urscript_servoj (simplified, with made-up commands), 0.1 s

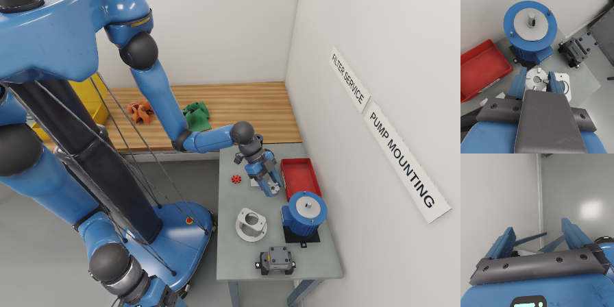R joints 20 -13 140 0 -87 -133, 430 -345 163, 60 -22 -77, -76 -44 -47, 94. L joints -8 7 119 10 -88 -12, 568 106 169, 59 -26 -76, -40 -92 0, 43. Torso joints 669. Base. Camera 606 -330 836, -27 60 -75, 93 36 -4
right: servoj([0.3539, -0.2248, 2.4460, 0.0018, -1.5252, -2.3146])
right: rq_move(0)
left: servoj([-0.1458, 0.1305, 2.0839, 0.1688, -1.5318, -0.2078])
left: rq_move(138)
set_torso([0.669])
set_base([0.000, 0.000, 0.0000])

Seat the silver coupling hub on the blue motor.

left: servoj([-0.0774, 0.2979, 1.9496, 0.3491, -1.6247, -0.4244])
left: rq_move(164)
set_base([0.000, 0.000, -0.0001])
